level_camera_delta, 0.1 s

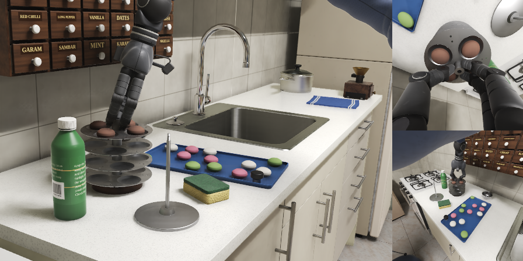R -168 237 996, -29 95 -14, 17 -9 -98, 10, tips 0 -16 176, 15 16 178, -15 16 178. Camera 1307, 1 25 97, 100 -4 0

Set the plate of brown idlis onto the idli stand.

R500493500500500500490t500516493i500486494m500486494
